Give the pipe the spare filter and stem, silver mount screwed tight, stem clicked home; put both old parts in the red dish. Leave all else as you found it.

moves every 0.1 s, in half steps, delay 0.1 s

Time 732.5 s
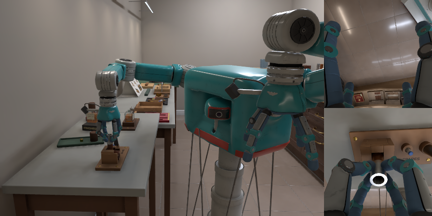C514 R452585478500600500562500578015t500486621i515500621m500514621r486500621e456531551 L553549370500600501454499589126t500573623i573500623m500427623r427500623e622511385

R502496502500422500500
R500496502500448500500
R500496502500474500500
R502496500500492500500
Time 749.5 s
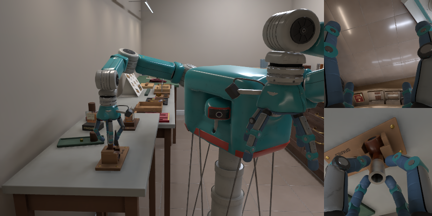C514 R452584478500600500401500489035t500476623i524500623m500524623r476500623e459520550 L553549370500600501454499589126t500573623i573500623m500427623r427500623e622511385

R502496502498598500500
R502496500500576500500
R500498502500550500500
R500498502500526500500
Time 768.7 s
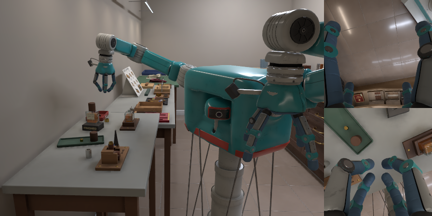C514 R434552546490599507594507532021t500483623i517500623m500517623r484500623e465514608 L553549370500600501454499589126t500573623i573500623m500427623r427500623e622511385

R531536406498482496500
R531544408496482496500e473514430
R530548412496482496500e477516430
R530552412496482496500e479522428
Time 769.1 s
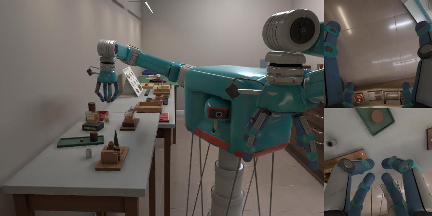C514 R442561522494600505589503546021t500483623i517500623m500517623r484500623e457517589 L553549370500600501454499589126t500573623i573500623m500427623r427500623e622511385

R528554412496482496500
R528554414496482496500
R528556418496482496500
R523570435496482496500
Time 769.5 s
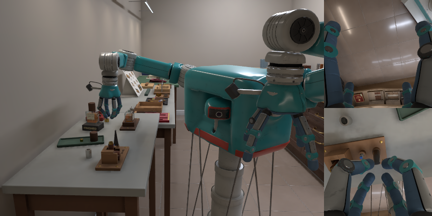C514 R449574503497600502581501558021t500483623i517500623m500517623r484500623e454524572 L553549370500600501454499589126t500573623i573500623m500427623r427500623e622511385

R515584459496484496500e495542464
R507584482498488496500e495542482
R502570496498492498500
R502552500498496500500
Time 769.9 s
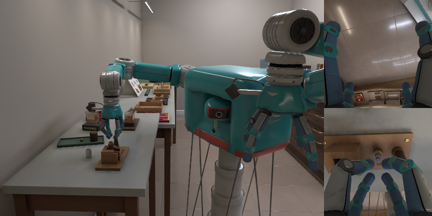C514 R451592495500600501575499566021t500483623i517500623m500517623r484500623e453534567 L553549370500600501454499589126t500573623i573500623m500427623r427500623e622511385

R502534502
R502516502
hold
hold
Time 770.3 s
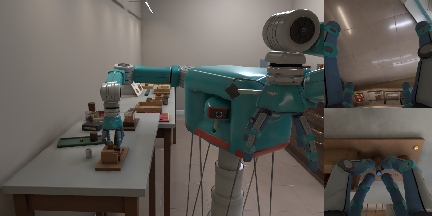C514 R451599495500600500574500567021t500483623i517500623m500517623r484500623e453537567 L553549370500600501454499589126t500573623i573500623m500427623r427500623e622511385

R502498502500496500500t500503501i496500500m500495500r503500501
R502498502500494500500t500504501i495500500m500494500r504500501
R502498502500500500500t500504500i495500500r505500500
Rt500506500i494500500m500494500r506500500
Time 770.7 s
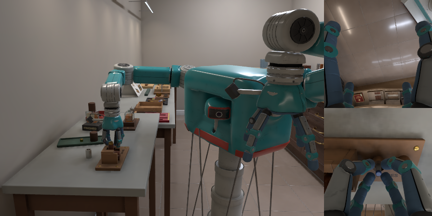C514 R451599495500600500573500569014t500486624i514500623m500513624r486500624e453537567 L553549370500600501454499589126t500573623i573500623m500427623r427500623e622511385

Rt500506497i492500496m500492496r508500496
R502496502500498500500t500518489i475500483m500475483r525500483
Rt500502499i496500498m500496498r504500498
R500496500500502502500t500508496i488500493m500487493r513500493
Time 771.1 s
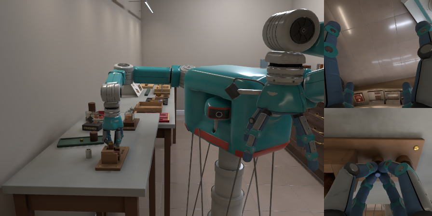C514 R452599495500600500573500568004t500491622i509500622m500508622r491500622e453537567 L553549370500600501454499589126t500573623i573500623m500427623r427500623e622511385

R500486500500504502500t500517489i476500483m500476483r524500483
R502472500t500525481i466500470m500466470r534500470
R502456500t500523483i468500473m500468473r532500473
R502442500t500522484i470500475m500470475r530500475
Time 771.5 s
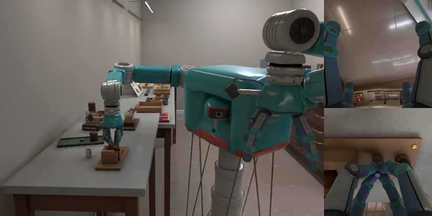C514 R451595495500600500574500567002t500491622i508500622m500507622r492500622e453534567 L553549370500600501454499589126t500573623i573500623m500427623r427500623e622511385

R500422494t500521485i471500477m500472477r529500476
R501410482i472500478m500473478r528500477e509450485
R503428452t500520486i473500479m500473479r528500478
R507458428
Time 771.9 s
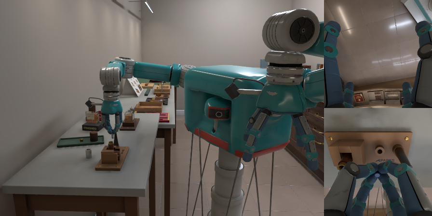C514 R451578492499600500574501567002t500491622i508500622m500507622r492500622e455525562 L553549370500600501454499589126t500573623i573500623m500427623r427500623e622511385

R505482430r527500479
R504492450m500474479
R504496476i474499480m500474480
R503496492
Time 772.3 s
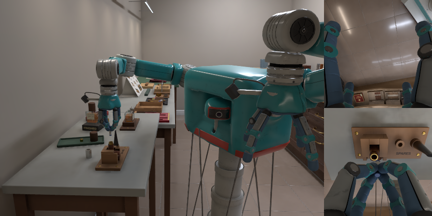C514 R453575479500600500574500568002t500491622i508500622m500507622r492500622e457525551 L553549370500600501454499589126t500573623i573500623m500427623r427500623e622511385

hold
hold
R502508502
R502520504t500519487i474499481r526499480
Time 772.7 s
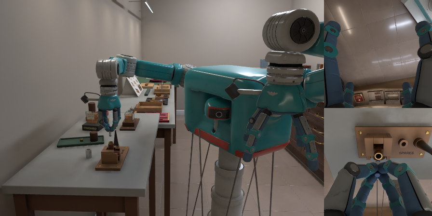C514 R453575478500600500574500568002t500491622i508500622m500507622r492500622e457526551 L553549370500600501454499589126t500573623i573500623m500427623r427500623e622511385

R502524502
R502524502
R502524500
R502522500i474499480m500475481r526499480
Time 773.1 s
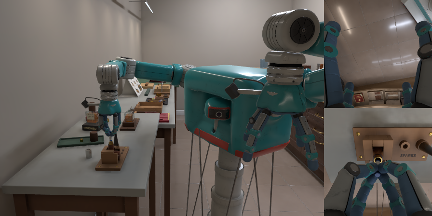C514 R453580479500600500574500568002t500491622i508500622m500507622r492500622e457528551 L553549370500600501454499589126t500573623i573500623m500427623r427500623e622511385

R502520502
R502516502i474499480r526499480
R500508500i474499481r526499481
R502500500i474499481r526499481
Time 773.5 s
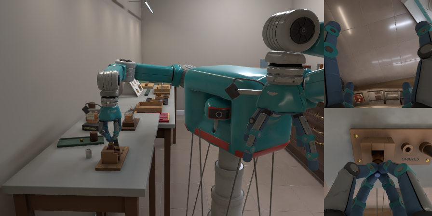C514 R453586479500600500574500567002t500491622i508500622m500507622r492500622e456531551 L553549370500600501454499589126t500573623i573500623m500427623r427500623e622511385

Ri474499481r526499481
Ri474499481r526499481
Ri474499481m500475482r526499481
Rt500515490i480499486m500481487r520499486
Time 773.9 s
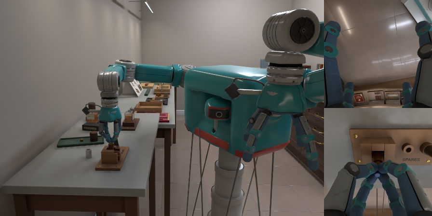C514 R453586479500600500574500568002t500491622i508500622m500507622r492500622e456531551 L553549370500600501454499589126t500573623i573500623m500427623r427500623e622511385

R500498500500498500500t500505497i493500496m500493496r508500496
R500498500500496500500t500499500i501500500m500501500r499500500
R502498502500500500500t500498500i502500500m500502500r498500500
R502498502t500497500i503500500m500503500r497500500
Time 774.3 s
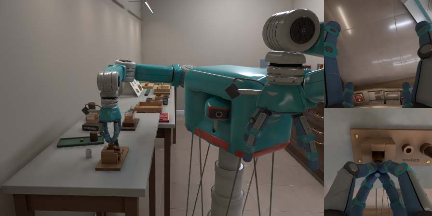C514 R453586479500600500573500568006t500489623i510500622m500509623r490500623e456531551 L553549370500600501454499589126t500573623i573500623m500427623r427500623e622511385

Rt500496500i504500500m500503500r496500500
R502496500500498500500t500488500i514500500m500514500r487500500
R502486500
R500474502500502500500i510500501
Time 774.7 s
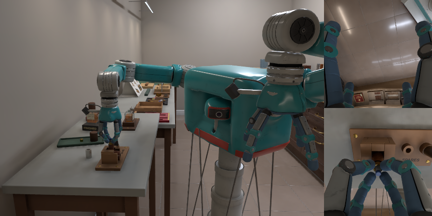C514 R453585479500600500573500569025t500480622i519500622m500518622r481500623e456531551 L553549370500600501454499589126t500573623i573500623m500427623r427500623e622511385

R489460507t500497501m500505501e502478504
R473454514500498500500e501474510
R448470526500496500500e497488520
R427492537500494500500e492504523
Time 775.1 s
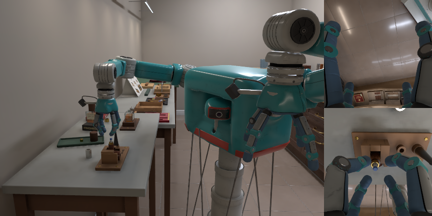C514 R448578481500600500573500569033t500477623i523500623m500523623r477500623e457527552 L553549370500600501454499589126t500573623i573500623m500427623r427500623e622511385

R419506542500494500500e492510525
R423516540500494500500e493516520
R435534533500494500500e493522512
R454550525500494500500
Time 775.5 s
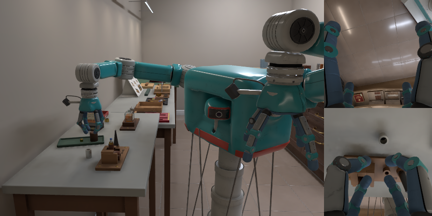C514 R430582490500600500569500572033t500477623i523500623m500523623r476500623e455530558 L553549370500600501454499589126t500573623i573500623m500427623r427500623e622511385

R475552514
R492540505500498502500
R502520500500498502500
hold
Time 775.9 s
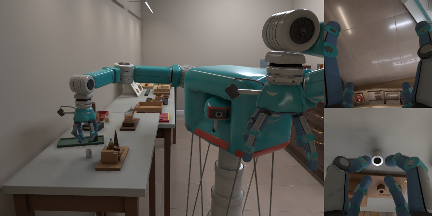C514 R426591491500600500568500574033t500477623i523500623m500523623r476500623e454535558 L553549370500600501454499589126t500573623i573500623m500427623r427500623e622511385

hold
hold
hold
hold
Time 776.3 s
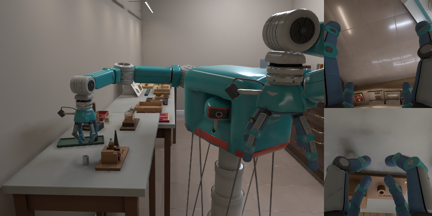C514 R426591491500600500568500574033t500477623i523500623m500523623r476500623e454535558 L553549370500600501454499589126t500573623i573500623m500427623r427500623e622511385

R503500484500498500500
R507504464500496500500
R510508445500496500500
R511510435500496500500
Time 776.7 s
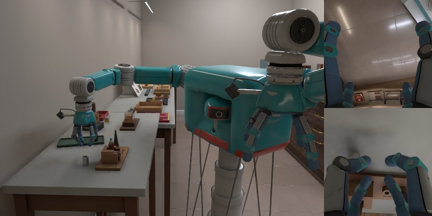C514 R427592484500600500566500575033t500477623i523500623m500523623r476500623e456537551 L553549370500600501454499589126t500573623i573500623m500427623r427500623e622511385

R510508445500496500500
R509504461
R505500480500498502500
hold
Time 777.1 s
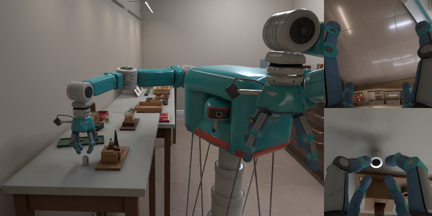C514 R429594475501600500564500577033t500477623i523500623m500523623r476500623e460538541 L553549370500600501454499589126t500573623i573500623m500427623r427500623e622511385

hold
R500514502t500502500i498500500m500498500r502500501
R500530502500502500500t500505498i494500498m500493498r505500499
R502534500t500501500i499500500m500499500r502500500
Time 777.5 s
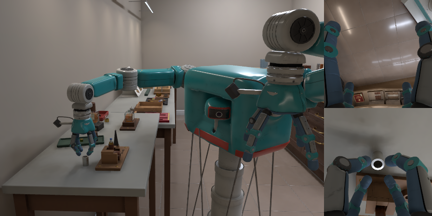C514 R429598475500600500564500577030t500479623i522500623m500522623r478500623e460541540 L553549370500600501454499589126t500573623i573500623m500427623r427500623e622511385

R502532500500502500500
R502526502
R500520502
R502510500
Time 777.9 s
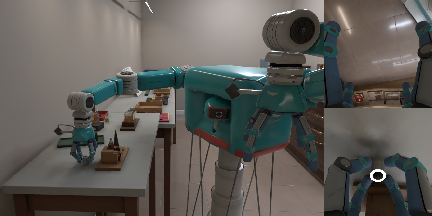C514 R429603475500600500565500576030t500478623i522500623m500521623r479500623e460544540 L553549370500600501454499589126t500573623i573500623m500427623r427500623e622511385

R502502500
hold
hold
R500496500498498500500t500506500i495500500m500495500r504500500
R500496500498496500500
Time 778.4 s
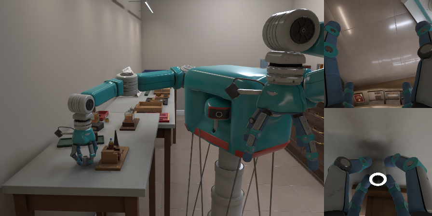C514 R429605475500600500565500576029t500479623i521500623m500521623r479500623e460545540 L553549370500600501454499589126t500573623i573500623m500427623r427500623e622511385

R502496502500500500500t500506500i495500500m500495500e500490502
R502496502500504500500t500505500i495500500m500494500r504500500e498492496
R500496500500500500500t500501500i495500500m500499500r504500501
Rr505500500
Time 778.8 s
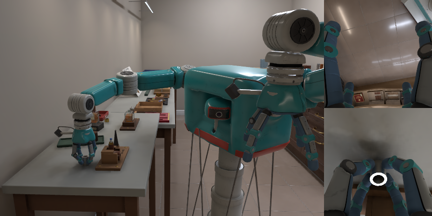C514 R429605475500600500565500576020t500484624i517500623m500518624r483500623e460543540 L553549370500600501454499589126t500573623i573500623m500427623r427500623e622511385

Rt500510495i488500494m500486493r512500494
R502494502500502500500t500524484i470500478m500467477r530500478
R502482502t500532476i460500463m500458463r539500464
R500466502500498500500t500528479i464500468m500462468r536500469
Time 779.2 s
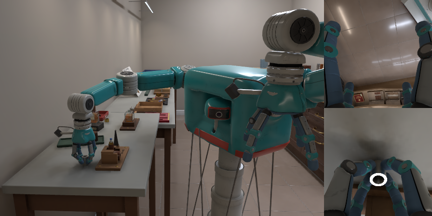C514 R429604475500600500565500576016t500486623i514500623m500516623r485500623e460543540 L553549370500600501454499589126t500573623i573500623m500427623r427500623e622511385

R500440500500488500500i464500470r535500471
R502420500500480500500t500527480
R510410503500476500500i464500468m500462467r536500469
R522408504500474500500t500528480i463500468m500461467
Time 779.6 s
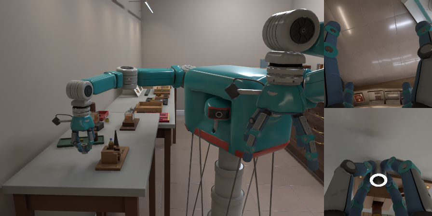C514 R429588475500600500554500584015t500487622i514500622m500515623r485500622e460535541 L553549370500600501454499589126t500573623i573500623m500427623r427500623e622511385

R544418507500474500500
R566436509500474500500e492458531
R579460510500476500500e492468533
R581480510500478500500
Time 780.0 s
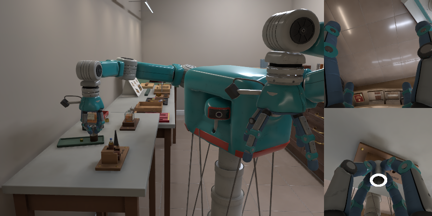C514 R442574477500600499537501593015t500487622i514500622m500515623r485500622e458527547 L553549370500600501454499589126t500573623i573500623m500427623r427500623e622511385

R568492509500482498500
R546494507500488498500
R526496504
R508498503500498500500
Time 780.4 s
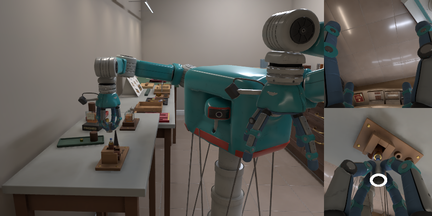C514 R452573478500600499528500596015t500487622i514500622m500515623r485500622e457526550 L553549370500600501454499589126t500573623i573500623m500427623r427500623e622511385

hold
hold
hold
hold
R504514500500494500500
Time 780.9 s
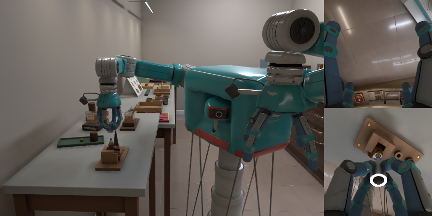C514 R452574478500600499527500596015t500487622i514500622m500515623r485500622e457526551 L553549370500600501454499589126t500573623i573500623m500427623r427500623e622511385

R506530502502488500500
R504536502502488500500
R502532500500490500500
R502524500
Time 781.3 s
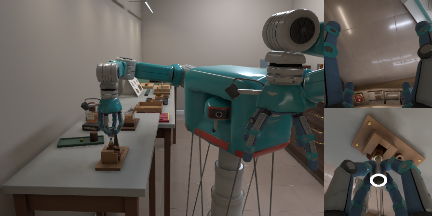C514 R453580478500600500520500598015t500487622i514500622m500515623r485500622e457530551 L553549370500600501454499589126t500573623i573500623m500427623r427500623e622511385

R502516502
R502514502
R502512500
R502510500500506500500
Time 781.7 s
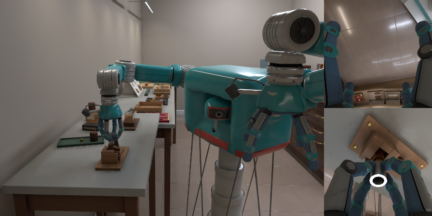C514 R453584478500600500519500598015t500487622i514500622m500515623r485500622e456532551 L553549370500600501454499589126t500573623i573500623m500427623r427500623e622511385

R500510502500516500500e500498502
R500510502500530500500t500527480i464500469r536500468
R502510502500546498500
R502508502500570498500
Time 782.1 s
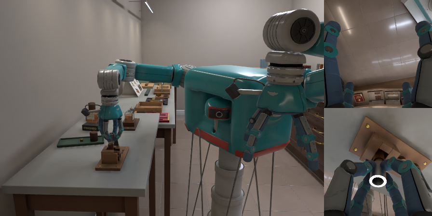C514 R453584478499600499535501594015t500487622i514500622m500515623r485500622e456531551 L553549370500600501454499589126t500573623i573500623m500427623r427500623e622511385

R502508502500592498500t500528479i463500468m500461466r537500466
R502510502500602500500e500498498
R502504502500604500500i463500467m500460465e502488500
R502504502500602500500
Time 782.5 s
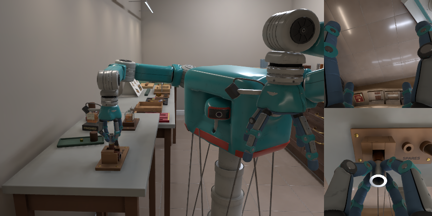C514 R453585478500600500581500559015t500487622i514500622m500515623r485500622e457530551 L553549370500600501454499589126t500573623i573500623m500427623r427500623e622511385

R500504502500604500500
R502504502500604500500r538500465
R502504502500604500500e502492498
R502504500500604500500
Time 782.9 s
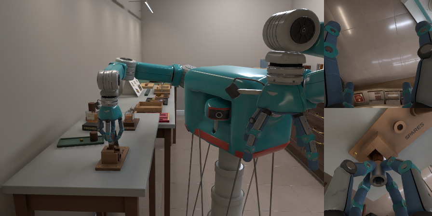C514 R453585478500600500599500486015t500487622i514500622m500515623r485500622e457529551 L553549370500600501454499589126t500573623i573500623m500427623r427500623e622512385

R502504500498604500500
R502504502498604500500
R502504502500604500500e502490498
R502502500500602498500
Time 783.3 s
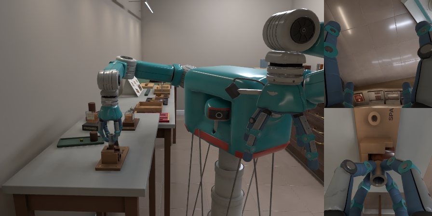C514 R453585479500600499552500415015t500487622i514500622m500515623r485500622e457526551 L553549370500600501454499589126t500573623i573500623m500427623r427500623e622512385

R502502500500602500500
R502504502500604500500e502492498
R502502500500604500500
R502502500500604500500
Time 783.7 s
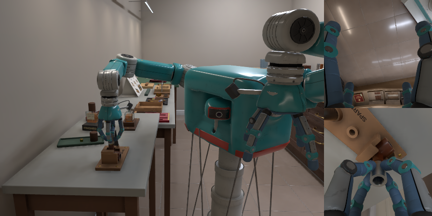C514 R453585478500600500488500401015t500487622i514500622m500515623r485500622e458525550 L553549370500600501454499589126t500573623i573500623m500427623r427500623e622511385

R502502500498604500500e502492500
R502502502498604500500
R502502502500604500500e504486498
R502502500500604500500
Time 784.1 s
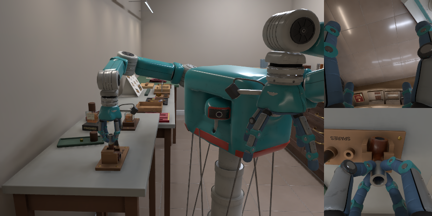C514 R453585479500600500416500446015t500487622i514500622m500515623r485500622e458522550 L553549370500600501454499589126t500573623i573500623m500427623r427500623e622511385

R502502500500604500500
R502502502500606500500
R500502502498604500500e504486496
R502502502498602500500
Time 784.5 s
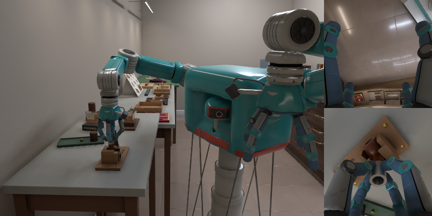C514 R453585478500600500401500512015t500487622i514500622m500515623r485500622e459520550 L553549370500600501454499589126t500573623i573500623m500427623r427500623e622511385

R502502502500604500500
R502502500500604500500e507486492
R502502500500598500500
R502502502500578500500
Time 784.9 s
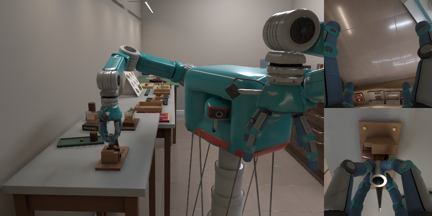C514 R453585478500600500444500583015t500487622i514500622m500515623r485500622e461516549 L553549370500600501454499589126t500573623i573500623m500427623r427500623e622511385

R502502502500552500500
R502502502500528500500
hold
hold
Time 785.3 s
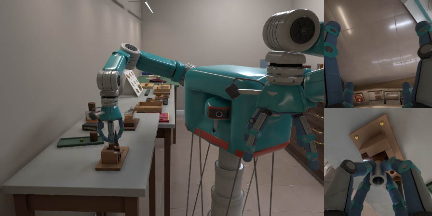C514 R453585478500600500475500597015t500487622i514500622m500515623r485500622e461515549 L553549370500600501454499589126t500573623i573500623m500427623r427500623e622511385

R500500500500504500500t500522486i469500478m500467476r532500475
Rt500508496i488500494m500487494r513500494
R500498502t500499500i501500500m500501500r499500500
R500498502500494500500t500498500i502500500m500502500r498500500
